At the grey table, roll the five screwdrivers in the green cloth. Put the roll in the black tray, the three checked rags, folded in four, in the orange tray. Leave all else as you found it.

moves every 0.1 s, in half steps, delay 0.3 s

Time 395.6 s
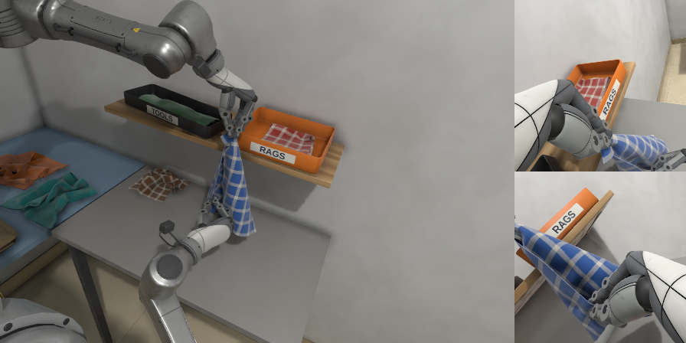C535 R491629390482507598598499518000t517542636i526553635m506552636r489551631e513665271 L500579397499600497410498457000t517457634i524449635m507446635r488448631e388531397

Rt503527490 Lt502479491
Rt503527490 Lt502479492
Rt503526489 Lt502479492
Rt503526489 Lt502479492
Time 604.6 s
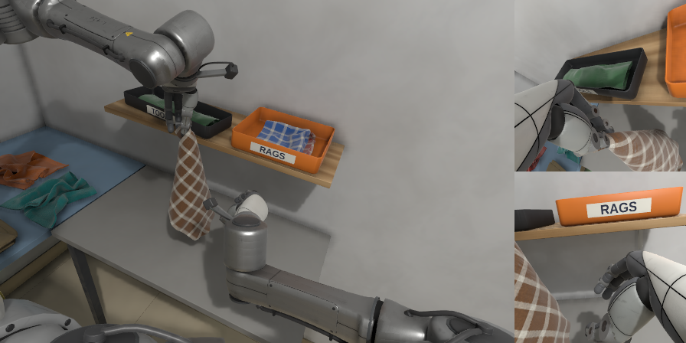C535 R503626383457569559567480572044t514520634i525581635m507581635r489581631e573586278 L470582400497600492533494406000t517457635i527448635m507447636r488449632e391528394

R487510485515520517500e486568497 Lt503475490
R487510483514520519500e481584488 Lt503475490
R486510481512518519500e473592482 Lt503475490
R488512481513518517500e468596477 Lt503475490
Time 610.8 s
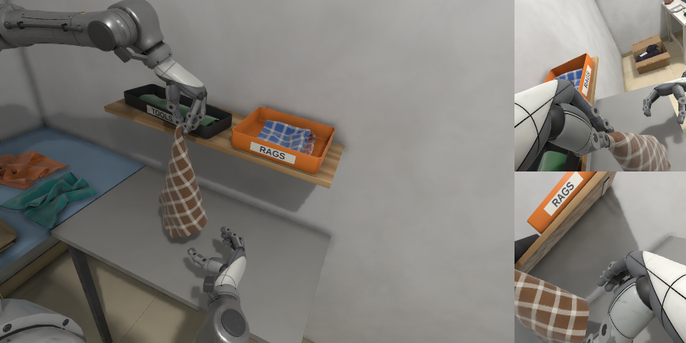C535 R491641368434517573575500567078t511504634i525598636m507598635r488599631e533651234 L471581400497600495400498505000t517457635i527448635m508445637r488449632e361546403

R488506501500492500500 L498498498498532498500t503476490
R488504501500492502500 L498498498498526498500t503476490
R486504501502492502500 L498498498500518498500t503476490
R486504503502494500500 Lt503476490
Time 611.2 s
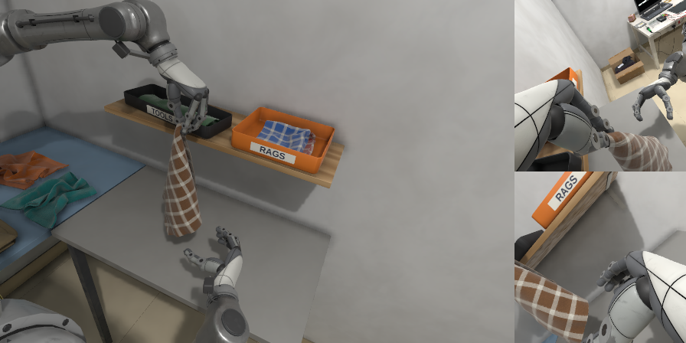C535 R488642368430516570571500571078t511504634i525598636m507598635r488599631e533650235 L471581401498600495405499530000t517457635i527448635m508445637r488449632e364550404

R488504501502494500500 Lt503476490
R490502501 Lt503476490
R494500499500496500500 Lt503476490
R496498500 Lt503476490
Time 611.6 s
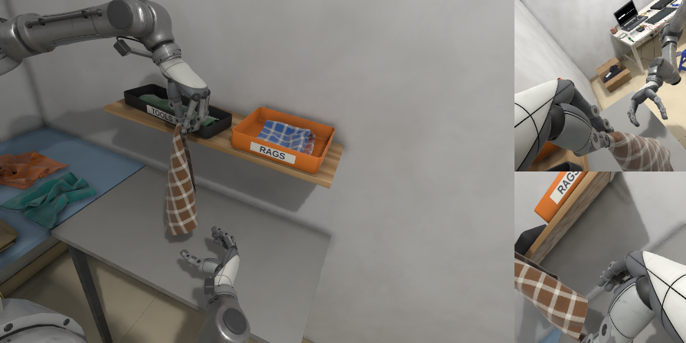C535 R486643369427515567567500574078t511504634i525598636m507598635r488599631e533651236 L471581400498600495408500540000t517457635i527448635m508445637r488449632e366552405

Lt503476490
Lt503476490
Lt503476490
Lt503476490
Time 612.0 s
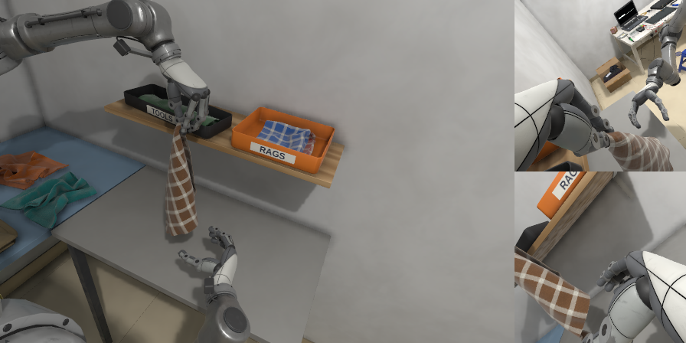C535 R485643369425514565565500576078t511504634i525598636m507598635r488599631e533651236 L471581400498600495408500540000t517457635i527448635m508445637r488449632e366552405

L498498498t503476490
Lt503476490
R500498498 Lt503476490
Lt503476490
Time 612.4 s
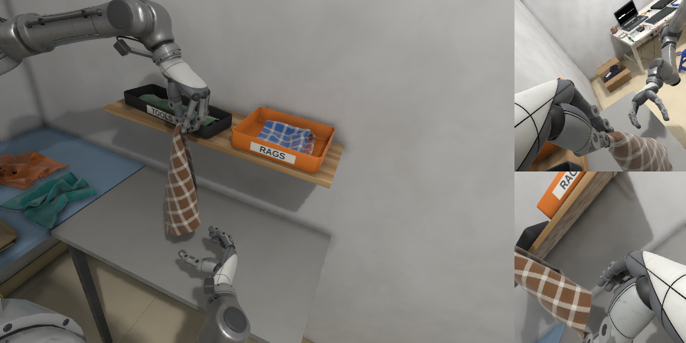C535 R485643369425514565565500576078t511504634i525598636m507598635r488599631e533651236 L471581400498600495408500540000t517457635i527448635m508445637r488449632e366552405

Lt503476490
Lt503476490
Lt503476490
Lt503476490
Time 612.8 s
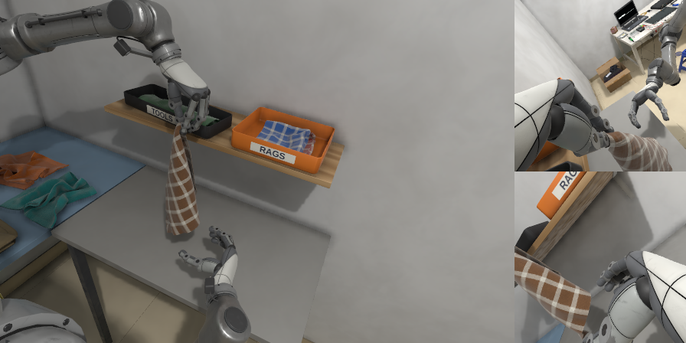C535 R485643369425514565565500576078t511504634i525598636m507598635r488599631e534651236 L471581400498600495408500540000t517457635i527448635m508445637r488449632e366552405

Lt503476490
Lt503476490
Lt503476490
Lt503476490
Lt503476490
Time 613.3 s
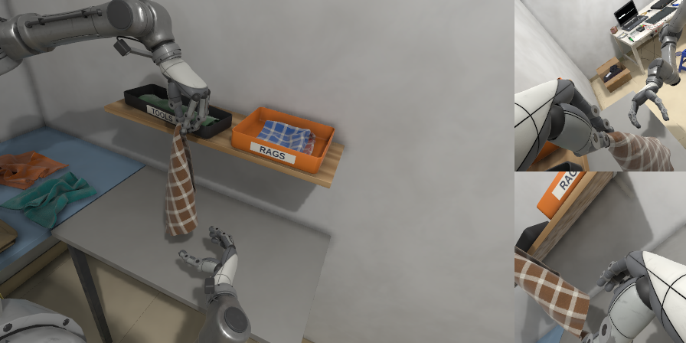C535 R485643369425514565565500576078t511504634i525598636m507598635r488599631e534651236 L471581400498600495408500540000t517457635i527448635m508445637r488449632e366552405

Lt503476490
Lt503476490
Lt503476490
Lt503476490
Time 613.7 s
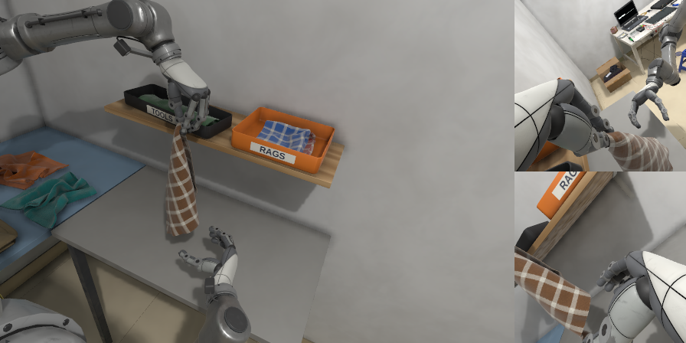C535 R485643369425514565565500576078t511504634i525598636m507598635r488599631e534651236 L471581400498600495408500540000t517457635i527448635m508445637r488449632e366552405

Rt500498500i500502500m500502500r500502500 Lt503476490
R496500502t499495500i500505500m500505500r500505500 Lt503476490
R495500506t499494500i500506500m500506500r500506500 Lt503476490
R495498512 Lt503476490
R492498517 Lt503476490
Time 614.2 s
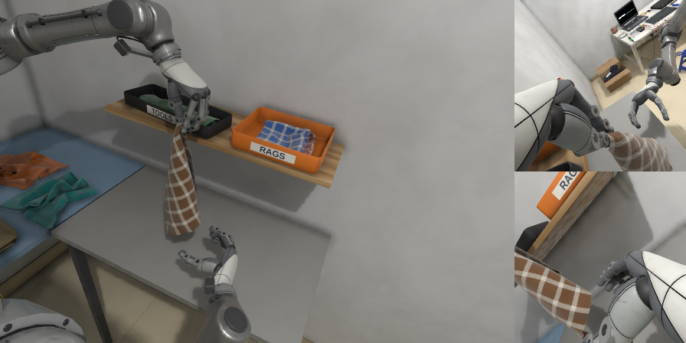C535 R485643369425514565565500576083t511501634i525600636m507600635r488601631e533651236 L471581400498600495408500540000t517457635i527448635m508445637r488449632e366552405

R492498521 Lt503476490
R492498521 Lt503476490
R492498519 Lt503476490
R490496519 Lt503476490
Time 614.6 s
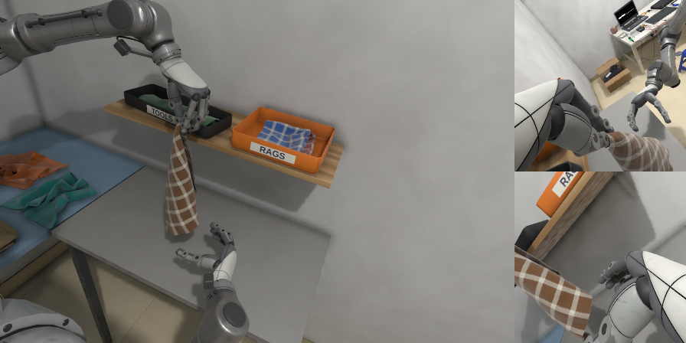C535 R484643373425514565565500576091t510497634i525604636m507604635r488605631e534652241 L471581400498600495408500540000t517457635i527448635m508445637r488449632e366552405

R488498519 Lt503476490
R486498519 Lt503476490
R484500519 Lt503476490
R480500518 Lt503476490
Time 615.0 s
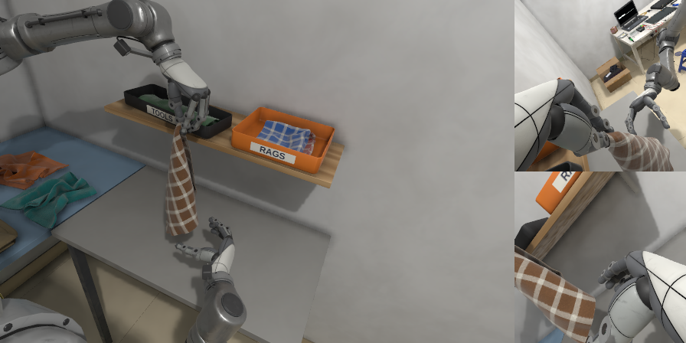C535 R482643377425514565565500576091t510497634i525604636m507604635r488605631e533653246 L471581400498600495408500540000t517457635i527448635m508445637r488449632e366551405

R479500516 Lt503476490
R479500516e494508528 Lt503476490
R479500516e494508528 Lt503476490
R479500516e494508528 Lt503476490
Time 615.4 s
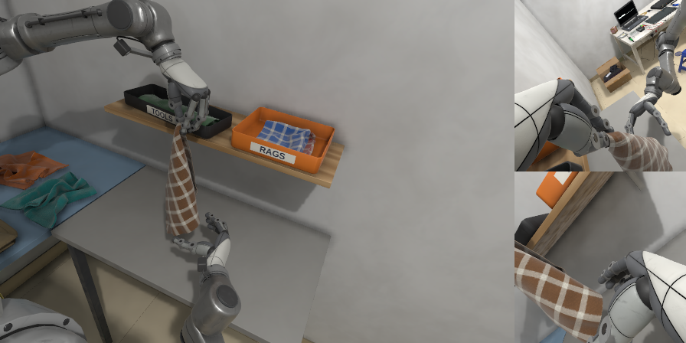C535 R478644382425514565565500576091t510497634i525604636m507604635r488605631e532655251 L471581400498600495408500540000t517457635i527448635m508445637r488449632e366551405

R479500516e492508527 Lt503476490
R479500516e490508527 Lt503476490
R481500512e490506523 Lt503476490
R485500509e492504517 Lt503476490
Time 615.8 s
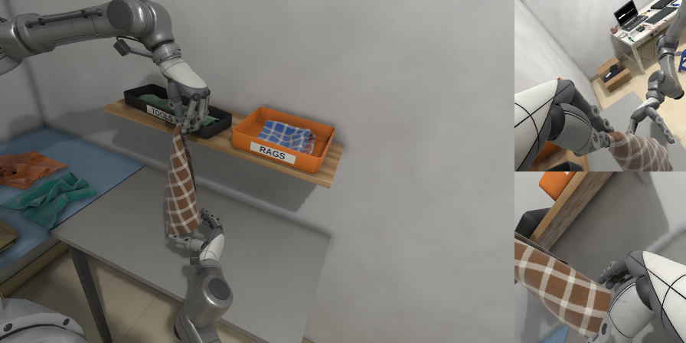C535 R475644385425514565566500576091t510497634i525604636m507604635r488605631e530657256 L471581400498600495408500540000t517457635i527448635m508445637r488449632e366552405

R492498505e497502512 Lt503476490
R496498502e499502508 Lt503476490
Re502500504 Lt503476490
Lt503476490
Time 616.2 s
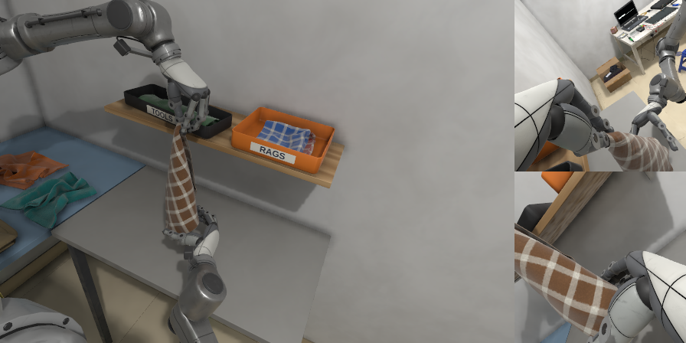C535 R472644387425514565565500576091t510497634i525604636m507604635r488605631e528658259 L471581400498600495408500540000t517457635i527448635m508445637r488449632e366551405

Rt500499500i500501500m500499500 Lt503476490
Rt500502500i500497500m500496500r500496500 Lt503476490
Rt501503500m500495500r500495500 Lt503476490
Ri500496500m500495500r500495500 Lt503476490
Rt501503500i500497500m500495500r500495500 Lt503476490
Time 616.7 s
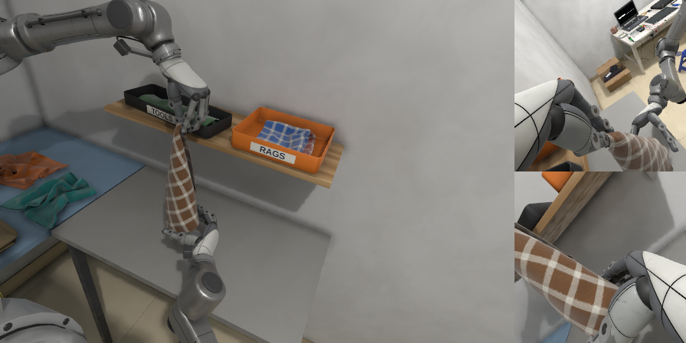C535 R472644388425514565565500576092t510497634i525605636m507604635r488605631e528658259 L471581400498600495408500540000t517457635i527448635m508445637r488449632e366551405

Rt501503500i500497500m500495500r500495500 Lt503476490
Rt501503500i500497500m500495500r500495500 Lt503476490
Rt501503500i500497500m500495500r500495500 Lt503476490
Rt501503500i500497500m500495500r500495500 Lt503476490
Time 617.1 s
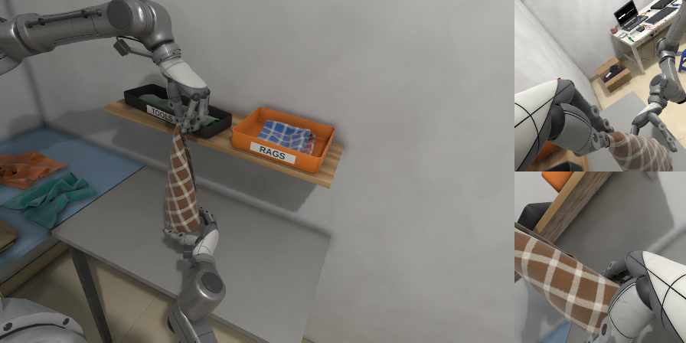C535 R472644388425514565565500576081t510501634i525600636m507597635r488598631e528658259 L471581400498600495408500540000t517457635i527448635m508445637r488449632e366551405

Rt501503500i500497500m500495500r500495500 Lt503476490
Rt501503500i500497500m500495500r500495500 Lt503476490
Rt501504500i500497500m500495500r500495500 Lt503476490
Rt501504500i500496500m500495500r500495500 Lt503476490
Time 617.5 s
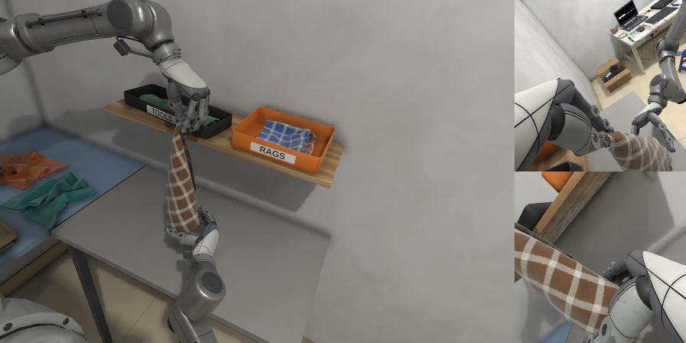C535 R472644388425514565565500576072t511505634i525596636m507591635r489592631e528658259 L471581400498600495408500540000t517457635i527448635m508445637r488449632e366551405

Rt501504500m500495500r500495500 Lt503476490
Rt501504500i500496500m500495500r500495500 Lt503476490
Rt501505500i500496500m500495500r500495500 Lt503476490
Rt501505500i500496500m500495500r500495500 Lt503476490
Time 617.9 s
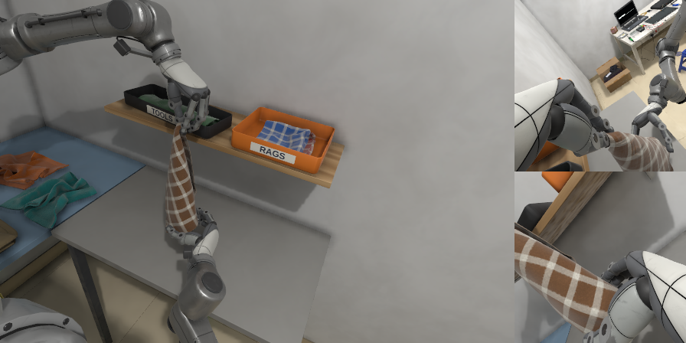C535 R472644388425514565565500576063t512510634i524592636m507585635r489586631e528658259 L471581400498600495408500540000t517457635i527448635m508445637r488449632e366551405

Rt501505500i500496500m500495500r500495500 Lt503476490
Rt501505500i500495500m500495500r500495500 Lt503476490
Rt501505500i500495500m500495500r500495500 Lt503476490
Rt501505500i500495500m500495500r500495500 Lt503476490
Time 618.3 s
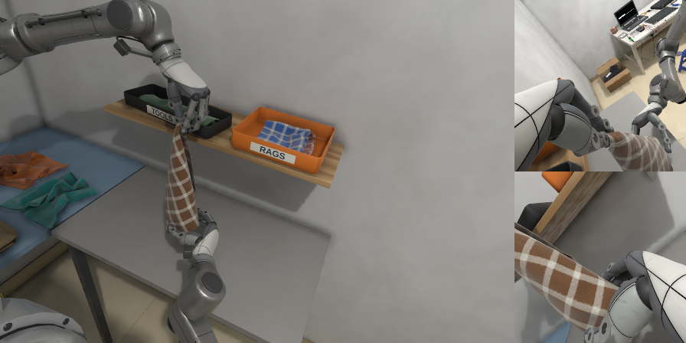C535 R472644388425514565565500576051t513515634i524587636m506578635r489579631e528658259 L471581400498600495408500540000t517457635i527448635m508445637r488449632e366551405

Rt501505500i500494500m500495500r500495500 Lt503476490
Rt501504500i500494500m500495500r500495500 Lt503476490
Rt501504500i500494500m500495500r500495500 Lt503476490
Rt501504500i500494500m500495500r500495500 Lt503476490
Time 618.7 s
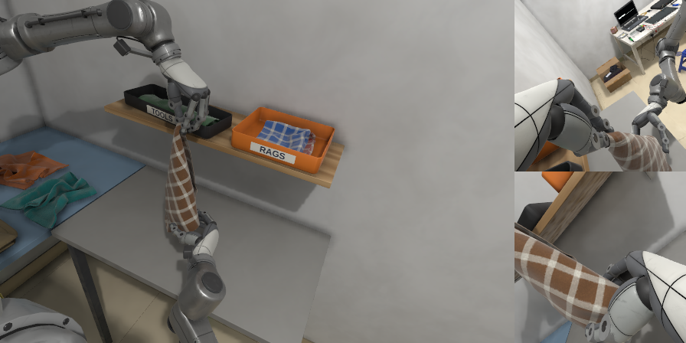C535 R472644388425514565565500576039t514521634i524581636m506572635r489573631e528658259 L471581400498600495408500540000t517457635i527448635m508445637r488449632e366551405

Rt501504500i500494500m500495500r500495500 Lt503476490
Rt501504500i500494500m500495500r500495500 Lt503476490
Rt501505500i500494500m500495500r500495500 Lt503476490
Ri500494500m500495500r500495500 Lt503476490
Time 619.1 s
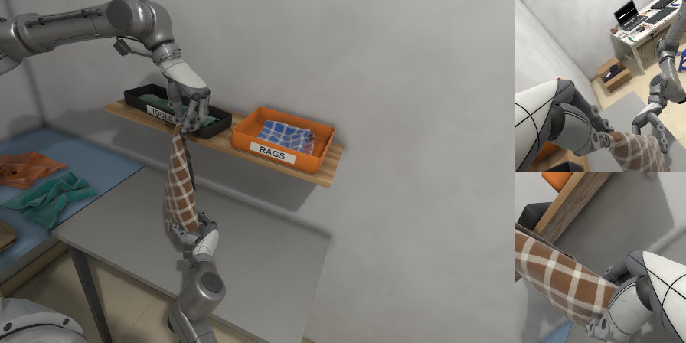C535 R472644388425514565565500576027t515526634i524573636m506566635r489566631e528658259 L471581400498600495408500540000t517457635i527448635m508445637r488449632e366551405

Rt501505501i500493500m500495500r500494500 Lt503476490
Rt501505501i500493500m500495500r500494500 Lt503476490
Rt501505500i500493500m500494500r500494500 Lt503476490
Rt501507500i500493500m500494500r500494500 Lt503476490
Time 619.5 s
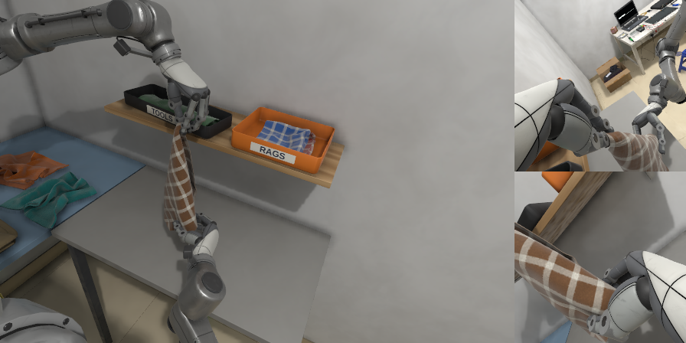C535 R472644388425514565565500576015t515531634i524565636m506559636r489560632e528658259 L471581400498600495408500540000t517457635i527448635m508445637r488449632e366551405

Rt501507499i500493499 Lt503476490
Rt501506499i500493498 Lt503476490
Rt501506500 Lt503476490
Rt501506500 Lt503476490
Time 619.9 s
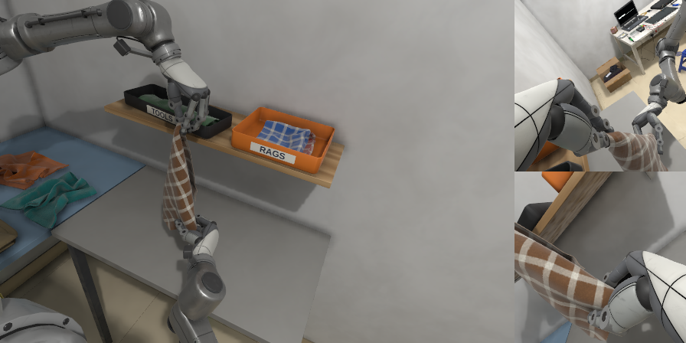C535 R472644388425514565565500576000t516538635i525557637m506552636r489553632e528658259 L471581400498600495408500540000t517457635i527448635m508445637r488449632e366551405

Rt501507498i499497499m500497498 Lt503476490
Rt502516494i498491497m499494497 Lt503476490
Rt503523490i496486494m499492495 Lt503476490
Rt503524490 Lt503476490
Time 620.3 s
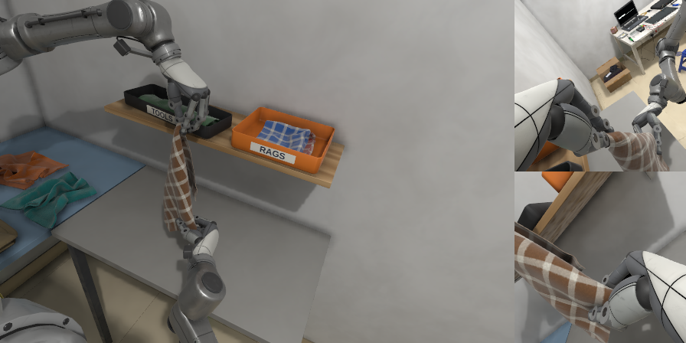C535 R472644388425514565565500576000t517540636i525554636m507553637r489551632e528658259 L471581400498600495408500540000t517457635i527448635m508445637r488449632e366551405

Rt503523491 Lt503476490
Rt502523491 Lt503476490
Rt502523491 Lt503476490
Rt502523491 Lt503476490
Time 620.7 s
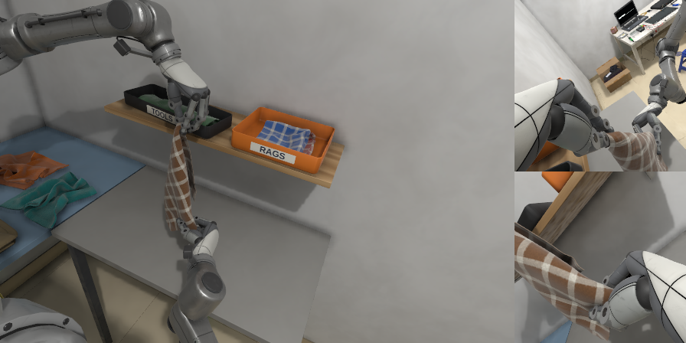C535 R472644388425514565565500576000t517542634i525554636m506551635r489551632e528658259 L471581400498600495408500540000t517457635i527448635m508445637r488449632e366551405

Rt502523491 Lt503476490
Rt502523491 Lt503476490
Rt502522491 Lt503476490
Rt502522491 Lt503476490
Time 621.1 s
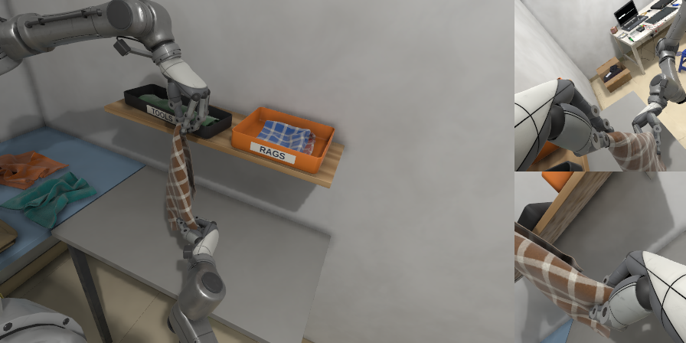C535 R472644388425514565565500576000t517542635i525554636m506551635r489551632e528658259 L471581400498600495408500540000t517457635i527448635m508445637r488449632e366551405

Rt502522491 Lt503476490
Rt502522491 Lt503476490
Rt502522491 Lt503476490
Rt502522491 Lt503476490
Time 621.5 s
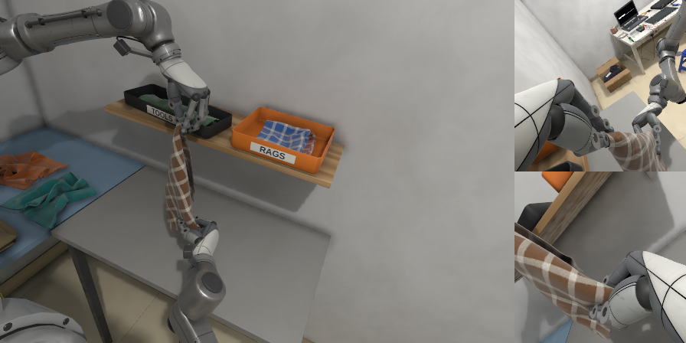C535 R472644388425514565565500576000t517542635i525554636m506551635r489551632e528658259 L471581400498600495408500540000t517457635i527448635m508445637r488449632e366551405

Rt502522491 Lt503476490
Rt502522491 Lt503476490
Rt502522491 Lt503476490
Rt502522491 Lt503476490
Rt502522491 Lt503476490
Rt502522491 Lt503476490
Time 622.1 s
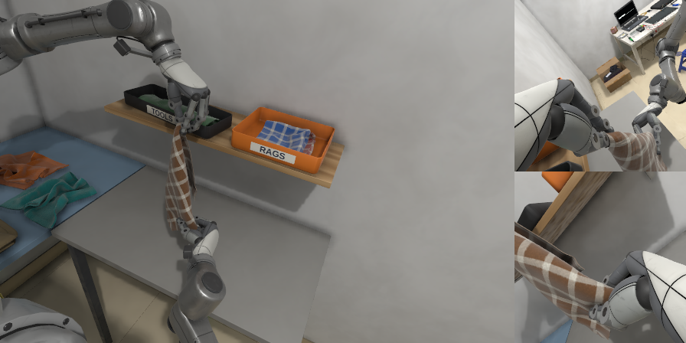C535 R472644388425514565565500576000t517542635i525554636m506551635r489551632e528658259 L471581400498600495408500540000t517457635i527448635m508445637r488449632e366551405

Rt502522491 Lt503476490
Rt502522491 Lt503476490
Rt502522491 Lt503476490
Rt502522491 Lt503476490
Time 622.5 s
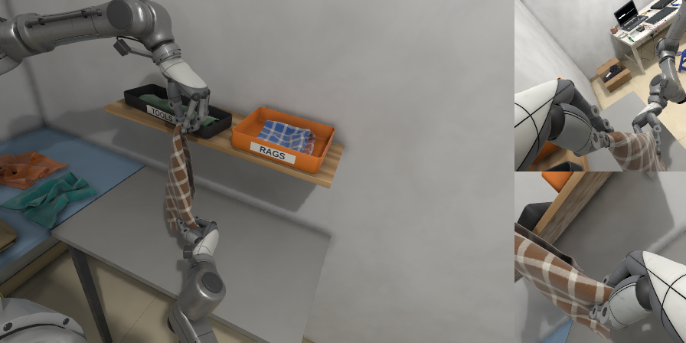C535 R472644388425514565565500576000t517542635i525554636m506551635r489551632e528658259 L471581400498600495408500540000t517457635i527448635m508445637r488449632e366551405

Rt502522491 Lt503476490
Rt502522491 Lt503476490
Rt502522491 Lt503476490
Rt502522491 Lt503476490
Rt502522491 Lt503476490
Rt502522491 Lt503476490
Rt502522491 Lt503476490
Rt502522491 Lt503476490
Rt502522491 Lt503476490
Rt502522491 Lt503476490
Rt502522491 Lt503476490
Rt502522491 Lt503476490
Rt502522491 Lt503476490
Rt502522491 Lt503476490
Rt502522491 Lt503476490
Rt502522491 Lt503476490
Rt502522491 Lt503476490
Rt502522491 Lt503476490
Rt502522491 Lt503476490
R502498498500498498500t502522491 L496500498500496500500t503476490
R506496499498498496500t502522491 L492502497500492500500t503476490
R510494499495496492500t502522491 L486504495500484502500t503476490
R512494499491492487500t502522491 L480504494500478502500t503476490
R516494497491490485500t502522491 L478506494500474502500t503476490e466486493
R518492498491492485500t502522491 L478508494500472502500t503476490
R518492500491492485500t502522491 L479508492500472502500t503476490
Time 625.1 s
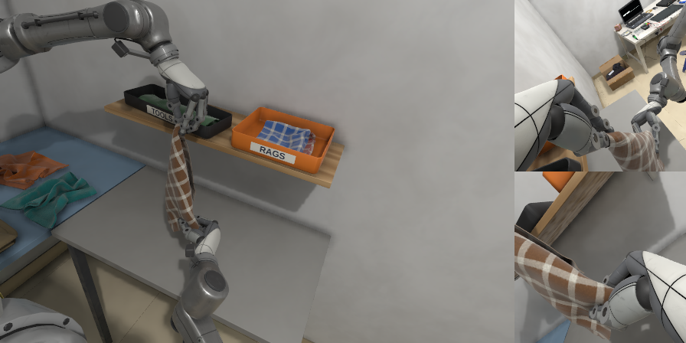C535 R473644388424519563564499577000t517542635i525554636m506551635r489551632e536653262 L469582400498600495405499532000t517457635i527448635m508445637r488449632e362551404

R518490500489490485500t502522491 L479508492500472502500t503476490
R518490500489490485500t502522491 L478510494500474502500t503476490
R518490498489492485500t502522491 L480510494500474502500t503476490
R518490498491492485500t502522491e550426528 L479510492500472502500t503476490
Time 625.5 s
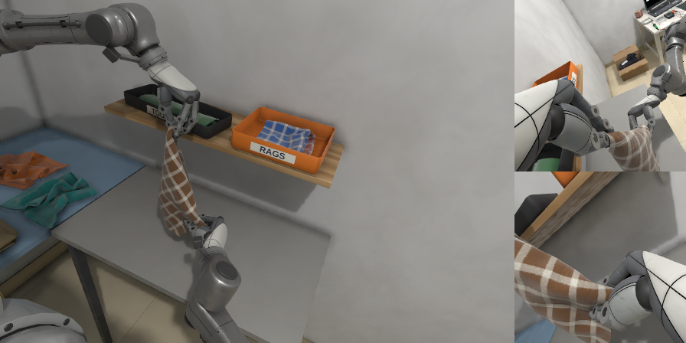C535 R477643387423530556559498581000t517542634i525554636m506551635r489551632e549641267 L465584399497600494401498513000t517457635i527448635m508446637r488449632e355548403

R518490498491490485500t502522491e546424528 L479512490500472502500t503476490
R518488498491490485500t502522491 L479514490500472502500t503476490
R518486498489492485500t502522491 L479516490500474502500t503476490
R518486500489492483500t502522491 L479516490500474502500t503476490
